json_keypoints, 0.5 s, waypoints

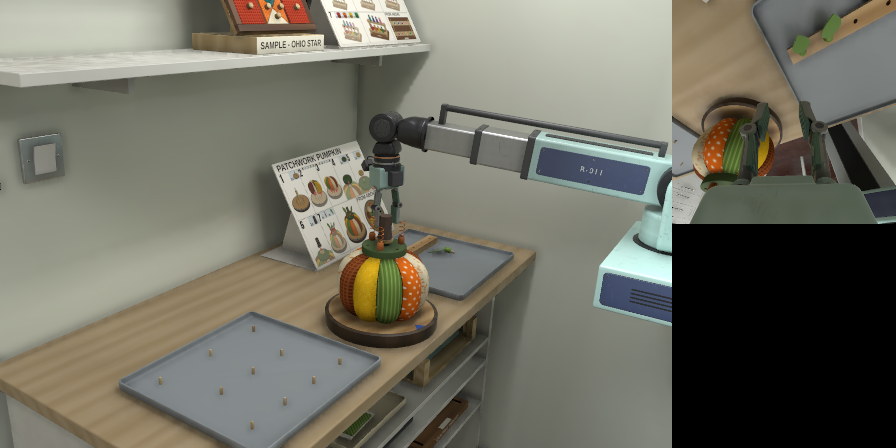R 674 119 165, -5 1 -100, -43 -90 2, 39. Base. Camera -81 1462 661, 53 -79 -32, -82 -56 2
{"arm": {"points": [680.1, 117.6, 284.8, 686.2, 145.3, 164.6, 661.1, 92.0, 165.5]}, "base": [0.0, 0.0, 0.000]}

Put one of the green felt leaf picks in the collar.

{"arm": {"points": [722.3, 65.2, 223.1, 713.9, 94.9, 103.4, 715.2, 36.0, 103.2]}, "base": [-0.5, 0.0, 0.000]}
